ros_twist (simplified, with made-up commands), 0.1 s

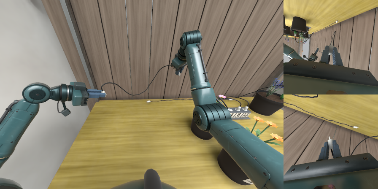R 677 -167 331, 53 -9 -84, -47 79 -38, 14. L 477 234 285, 63 -66 -42, 75 65 12, 14. Base. Camera 117 8 546, 82 7 -57, 9 -100 0

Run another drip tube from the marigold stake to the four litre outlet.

right_twist: {linear: {x: 0.035, y: -0.039, z: 0.126}, angular: {x: 0.44, y: -0.22, z: -0.53}}
right_gripper: {position: 0.000}
left_twist: {linear: {x: 0.035, y: -0.030, z: 0.070}, angular: {x: 0.06, y: 0.15, z: 0.19}}
left_gripper: {position: 0.000}
cmd_vel: {linear: {x: 0.000, y: 0.000}, angular: {z: 0.00}}
